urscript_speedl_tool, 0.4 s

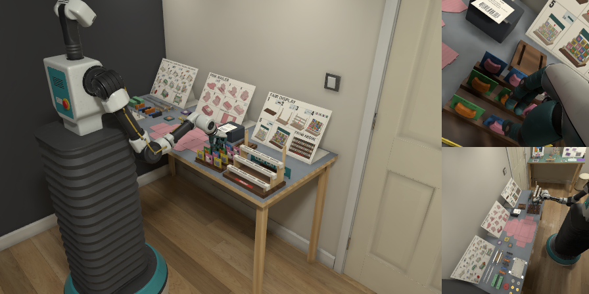R -29 904 1713, -7 99 13, 65 -5 76, 13, tips 15 33 124, 23 61 125, 6 61 125, -10 40 66, -21 39 60. Base. Camera 1798, 0 47 88, 100 0 0

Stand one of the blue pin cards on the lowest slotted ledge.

speedl(in_tool([0.000, -0.003, -0.001, 0.00, 0.00, 0.00]), a=5)
rq_move(219)
set_thumb([0.000, 0.000, 0.000])
set_index([0.000, 0.000, 0.000])
set_middle([0.000, 0.000, 0.000])
set_ring([0.000, 0.000, 0.000])
set_little([0.000, 0.000, 0.000])
set_base([0.000, 0.000, 0.000])
